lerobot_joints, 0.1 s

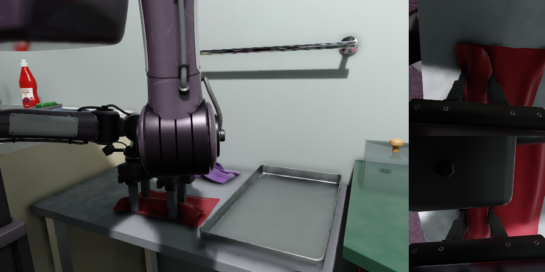R joints -7 4 -28 91 -25 -85 -41, 333 -47 738, -6 0 -100, 100 7 -5, 38. L joints -11 5 -26 94 -18 -85 -43, 325 64 736, -6 0 -100, 100 6 -6, 38. Torso joints 811. Base. Camera -257 -432 1104, 86 44 -25, 44 -90 -4
{"right_j1.pos": -7.0, "right_j2.pos": 4.5, "right_j3.pos": -28.0, "right_j4.pos": 91.1, "right_j5.pos": -25.0, "right_j6.pos": -85.0, "right_j7.pos": -40.6, "right_grip.pos": 34, "left_j1.pos": -10.6, "left_j2.pos": 5.0, "left_j3.pos": -26.1, "left_j4.pos": 93.9, "left_j5.pos": -17.6, "left_j6.pos": -85.0, "left_j7.pos": -42.7, "left_grip.pos": 34, "t1.pos": 810.8, "forward.pos": 0.0, "left.pos": 0.0, "turn_left.pos": 0.0}

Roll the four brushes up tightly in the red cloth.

{"right_j1.pos": -6.2, "right_j2.pos": 4.6, "right_j3.pos": -28.5, "right_j4.pos": 90.3, "right_j5.pos": -24.7, "right_j6.pos": -85.0, "right_j7.pos": -40.5, "right_grip.pos": 31, "left_j1.pos": -10.3, "left_j2.pos": 4.8, "left_j3.pos": -25.8, "left_j4.pos": 93.5, "left_j5.pos": -17.8, "left_j6.pos": -84.8, "left_j7.pos": -43.0, "left_grip.pos": 31, "t1.pos": 810.8, "forward.pos": 0.1, "left.pos": 0.1, "turn_left.pos": 0.0}
